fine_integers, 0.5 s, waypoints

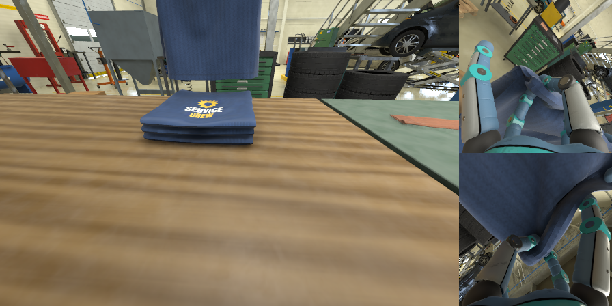R 712 -43 411, 96 15 -26, 25 4 97, 3, tips 0 -1 121, 76 0 122, 0 15 123, -75 0 122. L 727 162 410, 96 -6 -26, 26 -1 97, 3, tips 0 14 123, 75 0 122, 0 -2 119, -83 0 119. Base. Head 0 34. Camera 166 0 192, 82 0 -57, 0 -100 0
71159,-4276,41051,13025,15269,11709,272,0,-80,12112,7551,0,12197,0,1532,12256,-7530,0,12177,72672,16228,41017,14285,13506,10265,282,0,1413,12302,7477,0,12229,0,-208,11945,-8334,0,11861,0,0,0,5,6011

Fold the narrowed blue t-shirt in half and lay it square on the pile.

71215,-4354,41065,12998,15272,11717,0,0,2015,10485,7561,0,12117,0,-1611,9923,-7492,0,12240,72628,16219,41122,14255,13518,10273,0,0,-920,10728,7475,0,12232,0,2414,9658,-8505,0,11727,-4,0,0,113,5997
